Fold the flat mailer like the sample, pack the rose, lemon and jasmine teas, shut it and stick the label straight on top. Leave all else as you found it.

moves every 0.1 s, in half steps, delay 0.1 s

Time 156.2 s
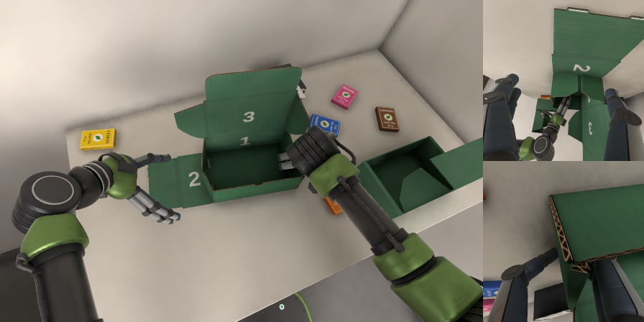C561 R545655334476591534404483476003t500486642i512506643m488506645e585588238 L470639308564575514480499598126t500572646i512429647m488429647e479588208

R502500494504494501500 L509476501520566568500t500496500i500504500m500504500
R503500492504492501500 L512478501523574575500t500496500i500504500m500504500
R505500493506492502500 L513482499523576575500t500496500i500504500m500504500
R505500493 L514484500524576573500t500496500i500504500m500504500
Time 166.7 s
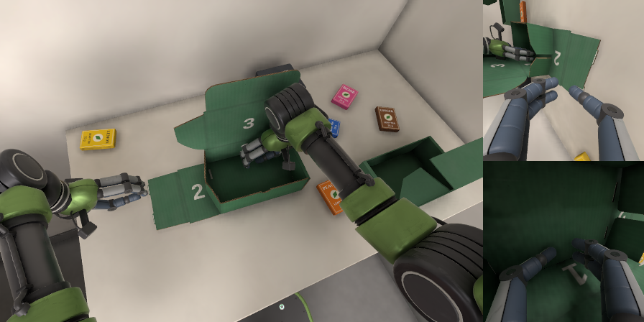C561 R521655335455589495416456468021t500483643i512521647m488521646e574584258 L452642305572560535446580473016t500517645i512484647m488484647e470586219

R504522498t500494503
Rt500491504
Rt500488505
Rt500485506
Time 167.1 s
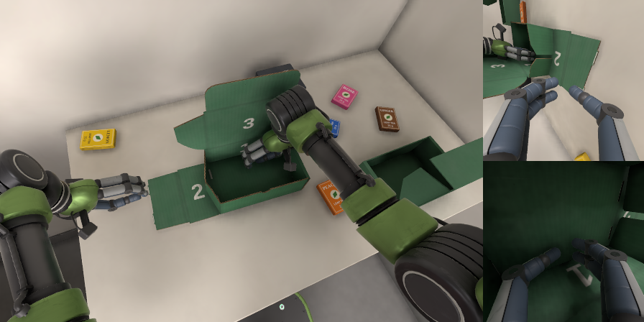C561 R522656335455589495416456468017t500487641i512521647m488521646e574583258 L452642305572560534446580473016t500517645i512484647m488484647e470586219

Rt500483507
Rt500481507
Rt500479507
Rt500478506
Rt500476506 L499500502
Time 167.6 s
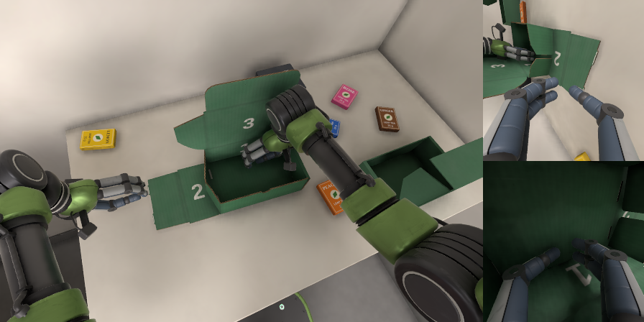C561 R522655335455589495416456468019t500485643i512521647m488521646e574583258 L452642304572560535446580473016t500517645i512484647m488484647e470586219

Rt500475506
Rt500473506
Rt500472506 L500500503
Rt500471506
Rt500470506
L502504501
Rt500469505 L500524500
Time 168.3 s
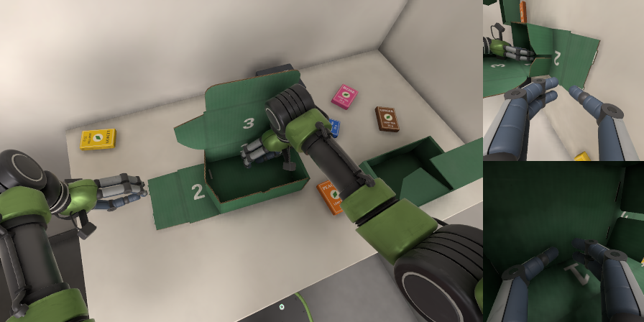C561 R521655335455589496416456468020t500483644i512521647m488521646e573583258 L452642305572560535446580474016t500517645i512484647m488484647e470586219

Rt500469505 L498548499
Rt500468504 L502564501
Rt500467504 L506566502
Rt500467504 L514548505
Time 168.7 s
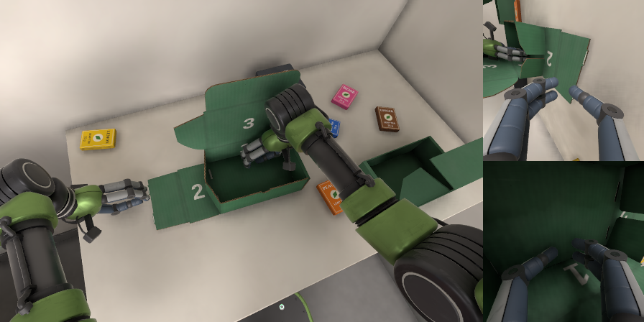C561 R521655335455589495416456468021t500482644i512521647m488521646e573583258 L452650304572560535446580474016t500517645i512484647m488484647e469585220

Rt500467504 L519528508
Rt500466504 L523510509
L523504509
Rt500465503
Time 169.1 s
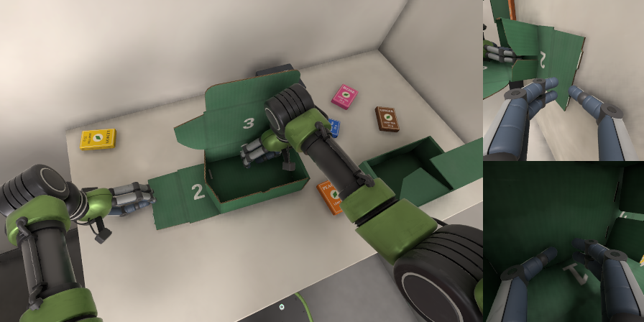C561 R521654335455589496416456468022t500482644i512521647m488521646e573583258 L455654305572560535446580474015t500516645i512484647m488484647e470585221

hold
Rt500465503 Lt500501501
hold
Lt500502501
hold
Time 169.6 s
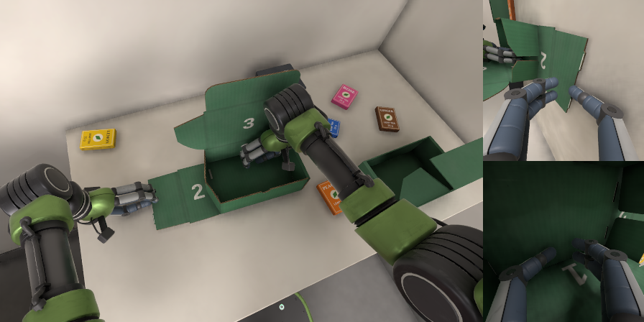C561 R521654335455589496416456468024t500480644i512521647m488521646e573583258 L455654305571561535445579474016t500517645i512484647m488484647e470585221

Rt500465503 L509502504
L515504506
L517504507
hold
hold
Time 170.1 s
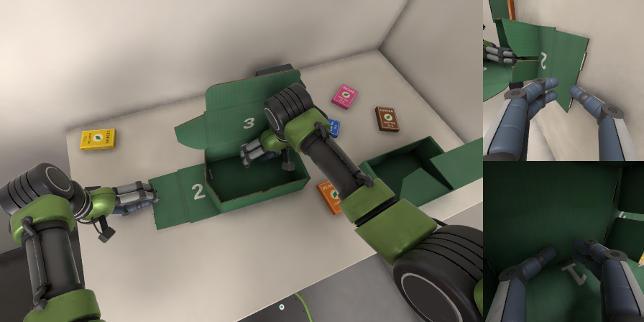C561 R521654335455589496416456468025t500479644i512521647m488521646e573583258 L456654306571561535445579474017t500518645i512484647m488484647e470585220

Rt500467503
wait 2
Rt500468503 Lt500499500
L514504505
L515498506
L515492506
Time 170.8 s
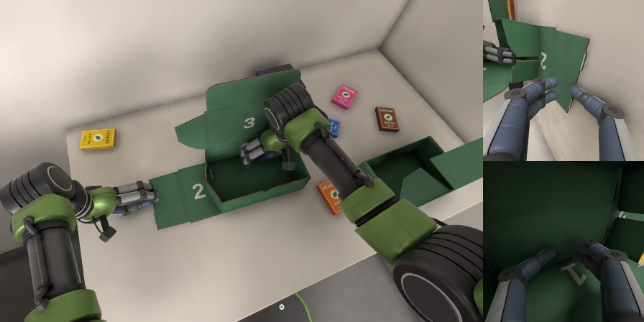C561 R521654335455589496416457468025t500479644i512521647m488521646e573583258 L456654306571561535445579473018t500518645i512484647m488484647e471586220

L513488506501500496500
Rt500469504 L511486505502500494500t500495500
L509484504503500492500t500493499
L511484505504500491500t500491499
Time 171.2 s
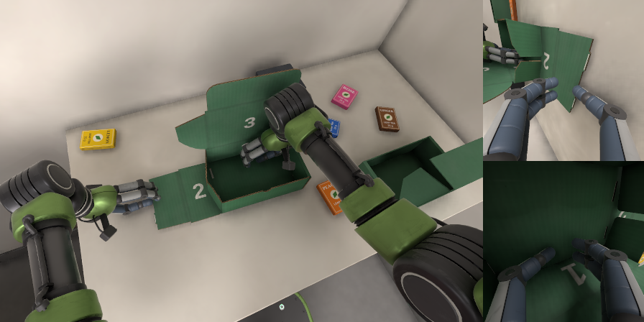C561 R521654335456589496416457468025t500479644i512521647m488521646e573583258 L457652306572560535446580474022t500523647i512484647m488484647e471586220

Rt500470504 L511484505t500490498
L513484506503500492500t500489497
L515484506503500492500t500489497
Rt500471504 L517484507504500491500t500490497
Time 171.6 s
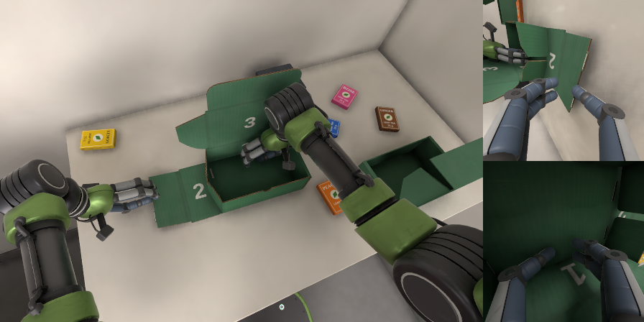C561 R521654335456590496416457468026t500478645i512521647m488521646e573583258 L457649306573558536448582475018t500518646i512484647m488484647e471586219

L519484508504500491500
L519484508503500492500
L516490509t500500501
Rt500472504 L513496506t500503502
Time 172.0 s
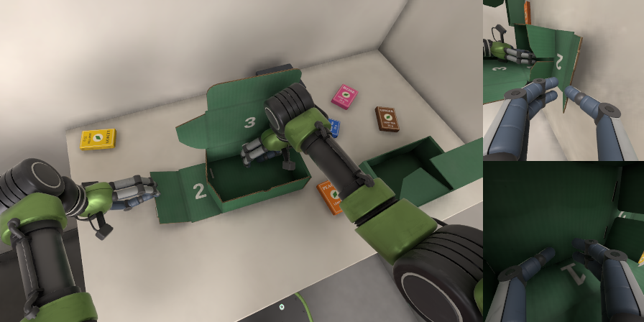C561 R521654335456589496416457468025t500478645i512521647m488521646e573583258 L459645306576554537451584477009t500509643i512484647m488484647e471586219

Lt500505503
Lt500506503
Lt500507503
Lt500508503
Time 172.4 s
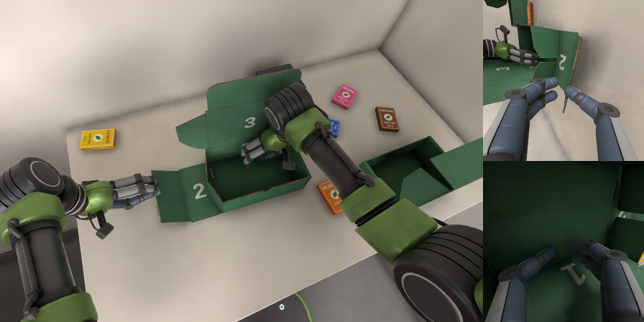C561 R521654335456590496416457467025t500478645i512521647m488521646e573583258 L459645306576554537452584477010t500511644i512484647m488484647e471586219

Rt500473504 Lt500509503
Lt500508503
Lt500508503
hold
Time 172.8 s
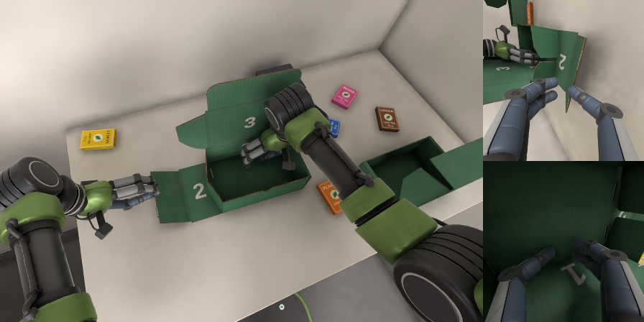C561 R521654335456590496416457467025t500478645i512521647m488521646e573583258 L459644306576554537451584477016t500517645i512484647m488484647e471586219

Rt500474504
hold
Lt500501501
hold
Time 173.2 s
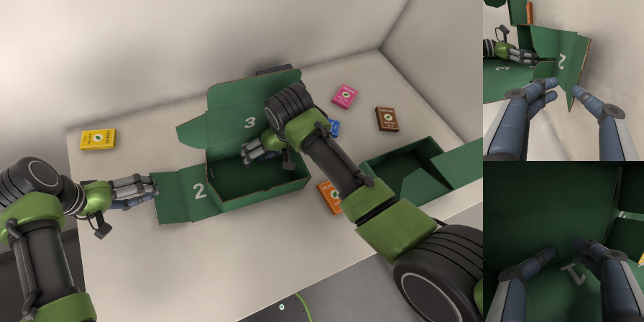C561 R521654335456590496416457467025t500478645i512521647m488521646e573583258 L458644306576554537451584477020t500521647i512484647m488484647e471586219

L517502507501500496500t500509500i500491500m500491500
Rt500475504 L523494509502500494500t500516499i500486500m500486500
Rt500475505 L529488511503500492500t500515499i500488500m500488500
L532482510503500492500t500510499
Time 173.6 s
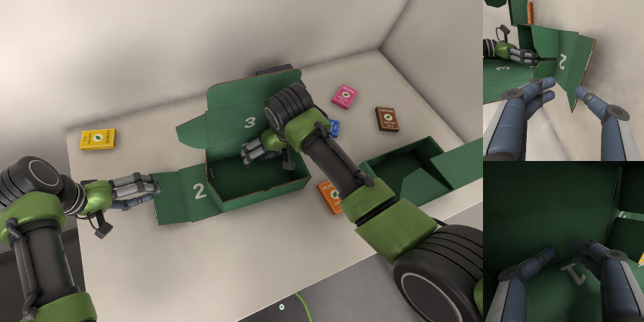C561 R521654335456590496416457467025t500478644i512521647m488521646e573583258 L459644307576554537452584477036t500530646i512477647m488477647e471586219

L532480510504500491500t500502499
L535480510504500488500t500496500
L518488505t500491500
L490502498500500493500t500488501
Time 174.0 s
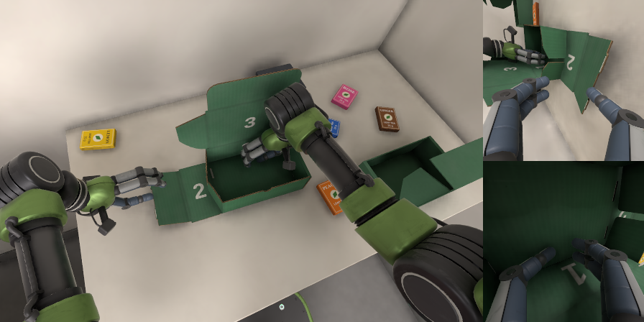C561 R521654335456590496416457467025t500479645i512521647m488521646e573583258 L462639308577551538454586478056t500543644i512470647m488470647e472586218

L468528490497500500500t500488501
Rt500474504 L461550490494500508500t500491501
L470560494492500514500
Rt500472504 L484556498491500516500t500499500
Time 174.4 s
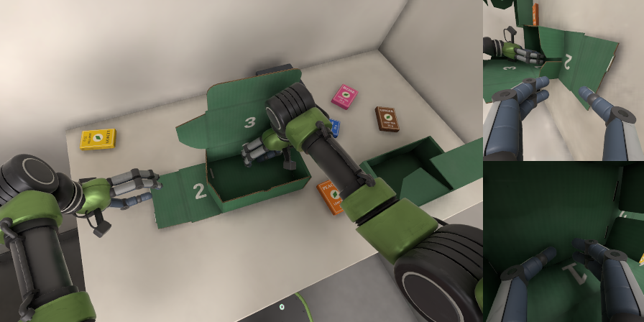C561 R522654335456589496416457468023t500480645i512521647m488521646e573584258 L458644306576553537452585477043t500530645i512470647m488470647e470586219

L500542503492500514500t500502500
Rt500471504 L514524508t500502500
L527510510
L537502514
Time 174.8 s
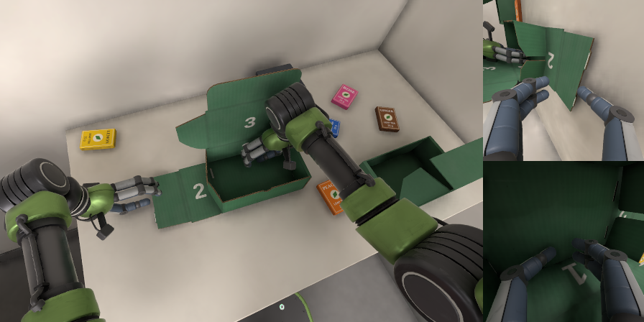C561 R522654335456590496416457468024t500480645i512521647m488521646e573583258 L458651306572560535446580474043t500531645i512470647m488470647e471586220

Rt500470503 L543500516
L552500517
L559502517t500493500
Rt500475503 L562502517t500490500
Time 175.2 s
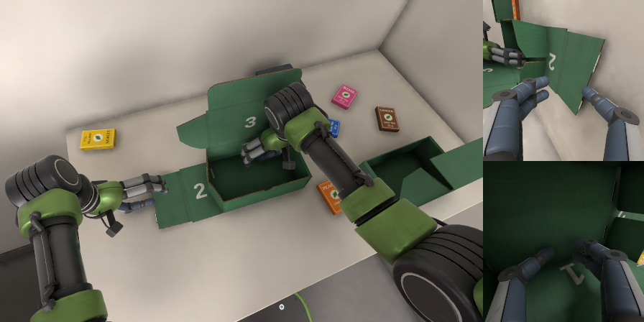C561 R521653335456590497415458467030t500473646i512521647m488521646e573583258 L462650308571562535444579473052t500539645i512470647m488470647e473586219

Rt500479503 L557494516t500487500
Rt500483503 L547478516503500492500t500486500
Rt500484504 L534462514505500489500
R499536487495500504500t500483504 L521448508505500489500t500499500
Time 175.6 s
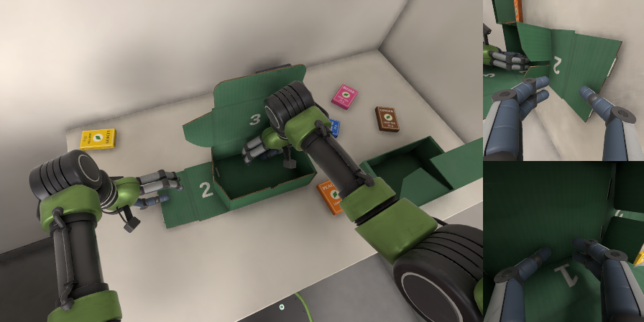C561 R522653336457590497415458467030t500474646i512521647m488521646e573583258 L471648310571561535445579474041t500528646i512470647m488470647e475586218

Rt500481504 L524440507505500486500t500503500
Rt500480504 L532436510504500488500t500504500
L541436514505500489500
L551438519505500489500
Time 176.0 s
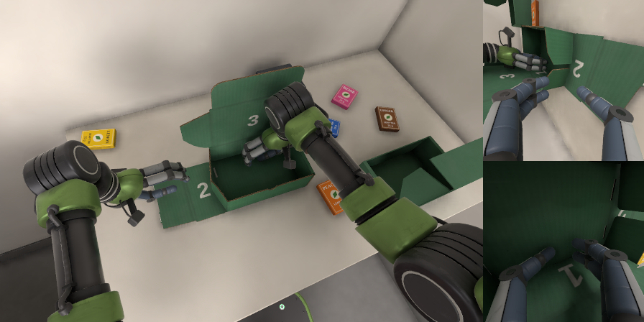C561 R522654336457590497415458467025t500479645i512521647m488521646e573583258 L475637311575555537451584476043t500530646i512470647m488470647e476587216

L559444520506500487500
Rt500477504 L565452522506502485500
Rt500476504 L565464522506502485500
L567472523507500483500
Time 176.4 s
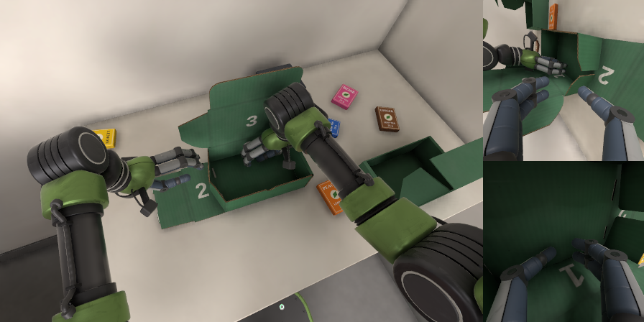C561 R521654336456590497416458467024t500480645i512521647m488521646e573583258 L485628315579548538457588479044t500531646i512470647m488470647e477587216

Rt500475504 L564482521509500484500
L559492520508500486500
Rt500474504 L550500516506500487500
L540504513505500489500
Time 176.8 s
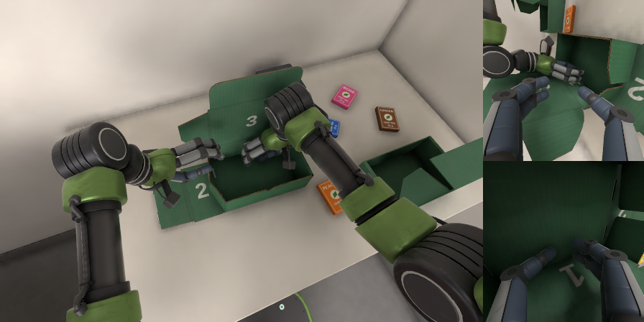C561 R521654336456590497416457467024t500480645i512521647m488521646e573583258 L496624318583539540465592483044t500531646i512470647m488470647e478587216

Rt500473504 L527504510504500491500
hold
hold
Rt500472504
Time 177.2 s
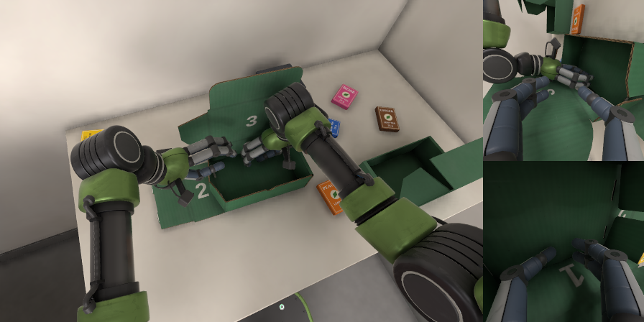C561 R521654336456590496416457467024t500480645i512521647m488521646e573583258 L501625319585534541469594485044t500531646i512470647m488470647e478587216

hold
Rt500471504
hold
hold
Rt500470503 L502502501
L502504504
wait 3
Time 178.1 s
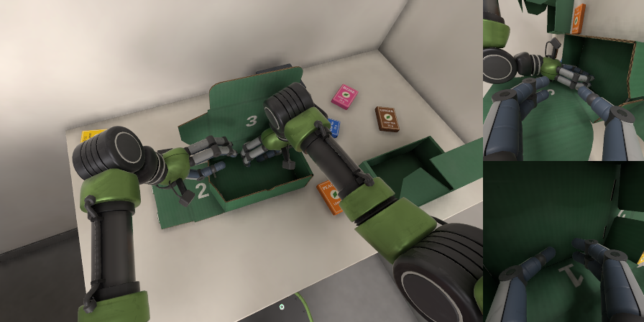C561 R521654336456590496416457467025t500479645i512521647m488521646e573583258 L501625320585534541470594485044t500531646i512470647m488470647e478587216

Rt500470504 L460498487497498508500t500496500i500504500m500505500
L419496470492498514500t500488500i500512500m500512500
L390504459489496519500t500488500i500512500m500512500
L382516456488496521500t500496499i500503499m500503499
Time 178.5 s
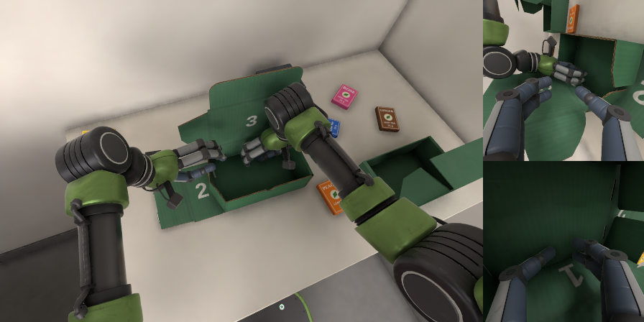C561 R521654336456590496416457467025t500479645i512521647m488521646e573583258 L490625316582540541464591482026t500522646i512479647m488479647e477587214

L386536456488496521500t500486495i500511496m500511496
L390552459489496522500t500496499i500503499m500503499
L397568462491496520500t500488495i500510497m500510497
L403578468490498517500t500503503i500499502m500499502
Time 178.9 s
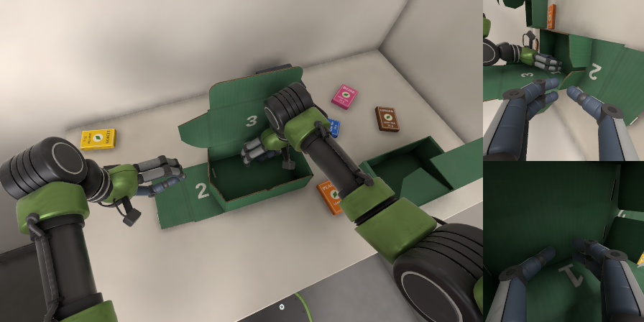C561 R521654336456590496416457467025t500479645i512521647m488521646e573583258 L473631309576551540455586476012t500514643i512485645m488485645e476587214

L411588474491498516500t500497500i500502500m500502500
L422594479492500514500t500490496i500508497m500508497
L450592487t500504501i500498501m500498501
L482578497t500508503m500495502
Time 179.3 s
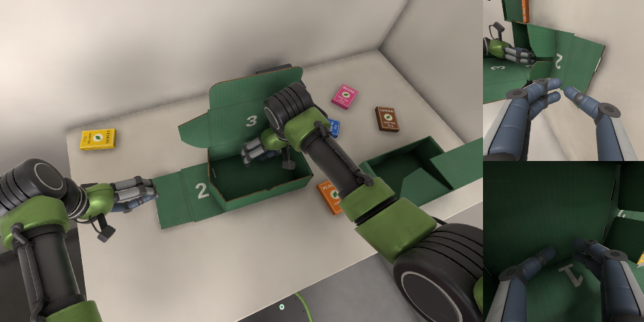C561 R521654336456590496416457467025t500479645i512521647m488521646e573583258 L457648304571559538448581472000t500507641i512490644m488491644e472586217

L507554505
L519528508
L522510511
L523504509
